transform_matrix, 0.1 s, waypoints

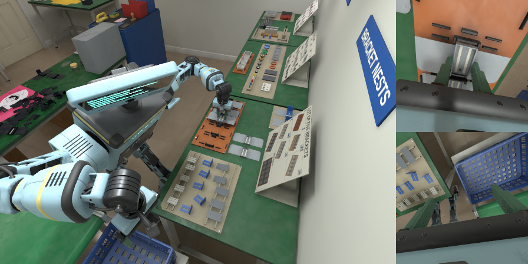R 469 -312 311, 0 0 -100, 0 -100 0, 110. L 322 472 44, 1 1 -100, -99 -17 -1, 36. Base. Camera 729 -397 923, -39 56 -73, 84 54 -3
right matrix: 1.000 0.000 0.001 0.469 0.000 -1.000 0.000 -0.312 0.001 0.000 -1.000 0.311; gripper: 0.110
left matrix: 0.172 -0.985 0.005 0.322 -0.985 -0.172 0.007 0.472 -0.006 -0.007 -1.000 0.044; gripper: 0.036
base: 0.000 0.000 0.000

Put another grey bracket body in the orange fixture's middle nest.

left matrix: 0.172 -0.985 0.006 0.321 -0.985 -0.172 0.007 0.472 -0.006 -0.007 -1.000 0.033; gripper: 0.031
